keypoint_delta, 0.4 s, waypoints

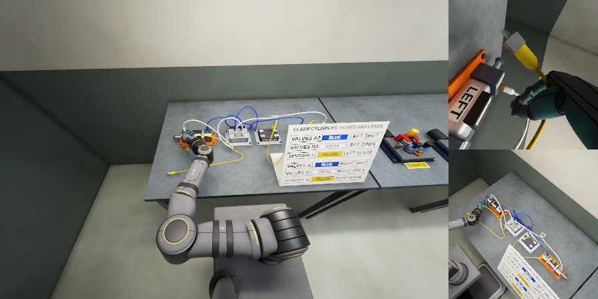R -165 577 520, 8 42 90, -97 -15 16, 0, tips 13 35 105, 20 41 105, 6 42 106. Base. Camera 1543, 0 81 59, 100 0 0

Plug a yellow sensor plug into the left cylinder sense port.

R496473497494576443498571452t501515495i497493498m499492496 B500500500
